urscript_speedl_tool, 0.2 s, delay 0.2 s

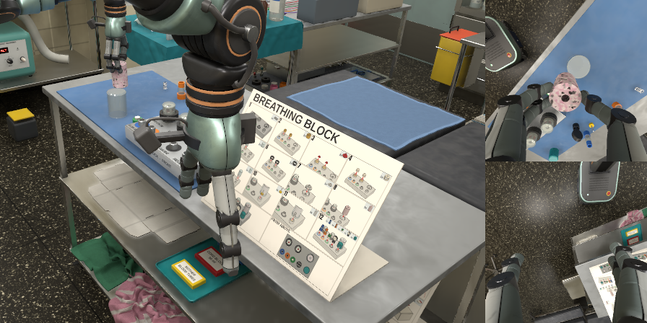R -16 372 490, 0 100 0, -34 0 94, 126, tips 0 -75 146, 12 74 147, -12 74 147. L -333 550 1457, 0 100 0, 16 0 99, 35, tips 0 27 145, 12 -26 146, -12 -25 146. Base. Camera 736, 3 51 86, 100 -6 0

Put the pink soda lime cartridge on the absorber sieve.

speedl(in_tool([0.000, 0.000, 0.000, 0.00, 0.00, 0.00]), a=5) # right
rq_move(0) # right
set_thumb([0.000, 0.000, 0.000]) # right
set_index([0.000, 0.000, 0.000]) # right
set_middle([0.000, 0.000, 0.000]) # right
speedl(in_tool([-0.203, -0.116, -0.001, 0.00, 0.00, 0.00]), a=5) # left
rq_move(214) # left
set_thumb([0.000, 0.000, 0.000]) # left
set_index([0.000, 0.000, 0.000]) # left
set_middle([0.000, 0.000, 0.000]) # left
set_base([0.000, 0.000, 0.00])
